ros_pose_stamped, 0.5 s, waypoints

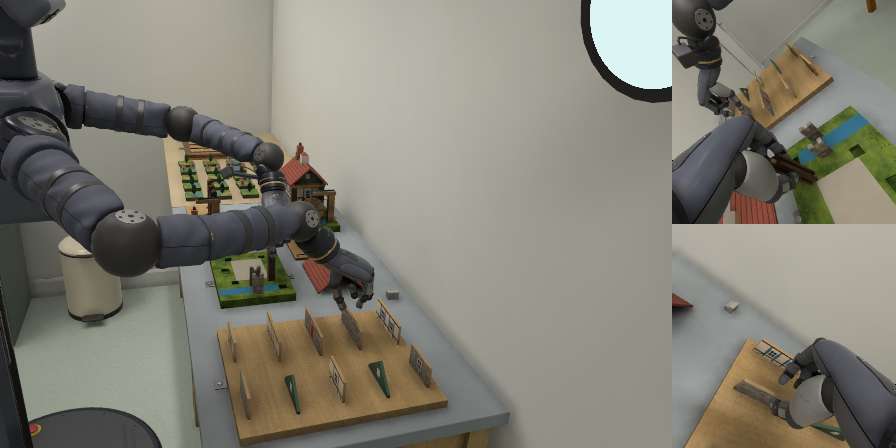R 616 -428 934, 5 -1 -100, 98 -17 5, 9, tips 15 30 124, 15 64 125, 6 44 75, -10 40 66, -21 39 60. L 526 -180 945, 1 -5 -100, 10 99 -5, 5, tips 15 -31 125, 16 -58 126, 6 -44 67, -10 -41 61, -22 -40 55. Base. Camera 184 -1264 1499, 39 84 -39, 92 -39 6
right_pose: {position: {x: 0.6159, y: -0.4278, z: 0.9336}, orientation: {x: 0.763, y: 0.645, z: 0.017, w: 0.021}}
right_gripper: {position: 0.0090}
right_thumb: {thumb_x: 0.0151, thumb_y: 0.0296, thumb_z: 0.1244}
right_index: {index_x: 0.0152, index_y: 0.0636, index_z: 0.1253}
right_middle: {middle_x: 0.0063, middle_y: 0.0436, middle_z: 0.0746}
right_ring: {ring_x: -0.0101, ring_y: 0.0403, ring_z: 0.0660}
right_little: {little_x: -0.0208, little_y: 0.0390, little_z: 0.0595}
left_pose: {position: {x: 0.5262, y: -0.1804, z: 0.9455}, orientation: {x: 0.049, y: 0.998, z: -0.027, w: 0.005}}
left_gripper: {position: 0.0050}
left_thumb: {thumb_x: 0.0154, thumb_y: -0.0311, thumb_z: 0.1245}
left_index: {index_x: 0.0158, index_y: -0.0581, index_z: 0.1257}
left_middle: {middle_x: 0.0064, middle_y: -0.0440, middle_z: 0.0673}
left_ring: {ring_x: -0.0096, ring_y: -0.0410, ring_z: 0.0607}
left_little: {little_x: -0.0216, little_y: -0.0403, little_z: 0.0550}
base: {forward: 0.0000, left: 0.0000, turn_left: 0.000}

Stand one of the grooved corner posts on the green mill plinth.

right_pose: {position: {x: 0.6159, y: -0.4279, z: 0.9336}, orientation: {x: 0.763, y: 0.645, z: 0.017, w: 0.021}}
right_gripper: {position: 0.0093}
right_thumb: {thumb_x: 0.0154, thumb_y: 0.0293, thumb_z: 0.1243}
right_index: {index_x: 0.0155, index_y: 0.0642, index_z: 0.1252}
right_middle: {middle_x: 0.0060, middle_y: 0.0436, middle_z: 0.0750}
right_ring: {ring_x: -0.0102, ring_y: 0.0404, ring_z: 0.0664}
right_little: {little_x: -0.0207, little_y: 0.0387, little_z: 0.0595}
left_pose: {position: {x: 0.5257, y: -0.1806, z: 0.9618}, orientation: {x: 0.049, y: 0.998, z: -0.027, w: 0.005}}
left_gripper: {position: 0.0165}
left_thumb: {thumb_x: 0.0153, thumb_y: -0.0220, thumb_z: 0.1246}
left_index: {index_x: 0.0148, index_y: -0.0694, index_z: 0.1257}
left_middle: {middle_x: 0.0064, middle_y: -0.0439, middle_z: 0.0687}
left_ring: {ring_x: -0.0096, ring_y: -0.0410, ring_z: 0.0617}
left_little: {little_x: -0.0211, little_y: -0.0402, little_z: 0.0557}
base: {forward: -0.0002, left: 0.0000, turn_left: 0.000}
